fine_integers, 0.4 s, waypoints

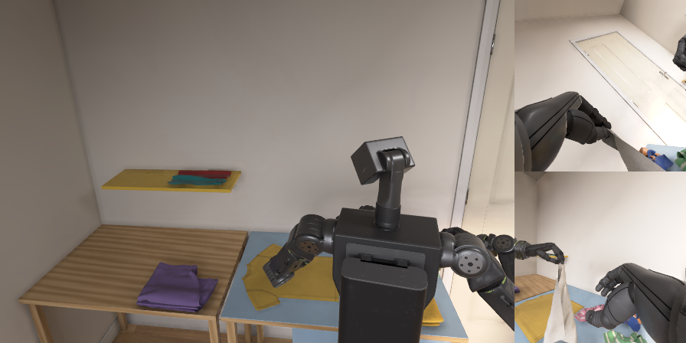R 420 -201 1137, 0 80 -60, 83 34 45, 33, tips 13 16 104, 17 62 105, 3 62 105, -11 62 103, -23 64 92. L 464 37 1176, 66 -34 -67, -59 31 -74, 0, tips 12 -33 105, 20 -40 105, 4 -38 106, -10 -38 102, -23 -40 92. Base. Camera -916 7 1906, 87 33 -36, 34 -94 -5
42023,-20060,113708,-11613,-22020,-10978,3324,1266,1638,10435,1734,6226,10549,321,6216,10504,-1090,6246,10265,-2302,6390,9219,46351,3662,117553,-13126,21747,-9644,0,1211,-3337,10526,2040,-3965,10470,369,-3829,10563,-1031,-3769,10237,-2343,-4016,9152,0,0,0

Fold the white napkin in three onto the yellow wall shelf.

42006,-20097,117964,-11612,-22020,-10982,3351,1251,1597,10422,1711,6305,10510,318,6221,10501,-1087,6251,10262,-2352,6354,9187,46415,3669,121825,-13127,21745,-9653,0,1428,-5143,9844,1621,-3203,10178,379,-3359,10370,-1031,-3762,10237,-2335,-4013,9152,-23,85,0
